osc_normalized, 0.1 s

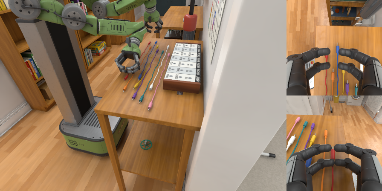R 400 -173 793, -2 -85 -53, -100 -1 6, 4, tips 18 -13 128, 18 7 126, -18 8 126, -18 -8 126. L 429 285 848, 0 43 -90, 100 0 0, 16, tips 18 16 130, 18 -16 130, -18 -16 130, -18 16 130. Base. Camera 689 -800 1183, -25 75 -61, 96 28 -4

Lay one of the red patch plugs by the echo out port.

[0.002, 0.000, -0.025, -0.002, -0.071, 0.000, 0.74, 0.000, 0.000, 0.000, 0.000, 0.000, 0.000, 0.000, 0.000, 0.000, 0.000, 0.000, 0.000, 0.000, 0.000, 0.000, 0.000, 0.000, 0.000, 0.75, 0.000, 0.000, 0.000, 0.000, 0.000, 0.000, 0.000, 0.000, 0.000, 0.000, 0.000, 0.000, 0.000, 0.000, 0.000]
